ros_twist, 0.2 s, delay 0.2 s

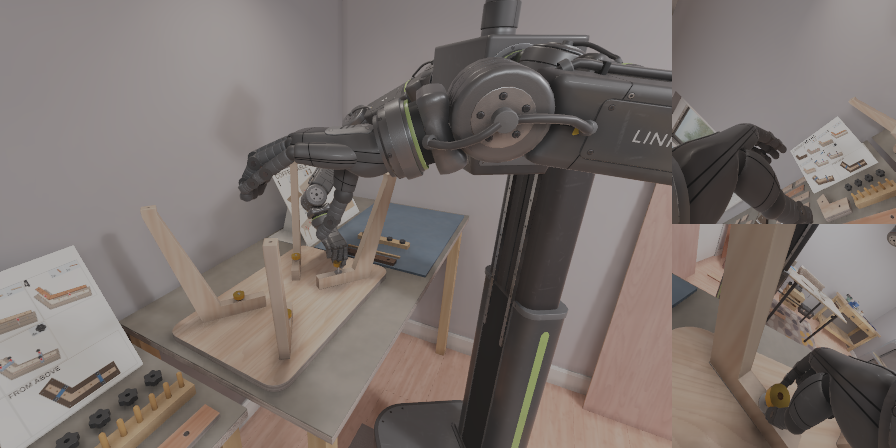R 333 -200 86, 0 0 -100, -54 84 0, 13, tips 13 22 104, 13 58 105, 5 38 52, -9 35 47, -18 35 43. L 418 384 478, 50 -15 -85, -81 26 -52, 67, tips 12 1 105, 17 -79 106, 3 -79 105, -11 -79 102, -23 -80 90. Base. Camera 394 726 605, -6 -92 -39, -100 7 -1

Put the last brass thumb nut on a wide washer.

right_twist: {linear: {x: 0.001, y: 0.000, z: -0.019}, angular: {x: 0.00, y: 0.00, z: 0.00}}
right_gripper: {position: 0.000}
right_thumb: {thumb_x: 0.000, thumb_y: 0.000, thumb_z: 0.000}
right_index: {index_x: 0.000, index_y: 0.000, index_z: 0.000}
right_middle: {middle_x: 0.000, middle_y: 0.000, middle_z: 0.000}
right_ring: {ring_x: 0.000, ring_y: 0.000, ring_z: 0.000}
right_little: {little_x: 0.000, little_y: 0.000, little_z: 0.000}
left_twist: {linear: {x: 0.000, y: 0.000, z: 0.000}, angular: {x: 0.00, y: 0.00, z: 0.00}}
left_gripper: {position: 0.067}
left_thumb: {thumb_x: 0.000, thumb_y: 0.000, thumb_z: 0.000}
left_index: {index_x: 0.000, index_y: 0.000, index_z: 0.000}
left_middle: {middle_x: 0.000, middle_y: 0.000, middle_z: 0.000}
left_ring: {ring_x: 0.000, ring_y: 0.000, ring_z: 0.000}
left_little: {little_x: 0.000, little_y: 0.000, little_z: 0.000}
cmd_vel: {linear: {x: 0.000, y: 0.000}, angular: {z: 0.00}}
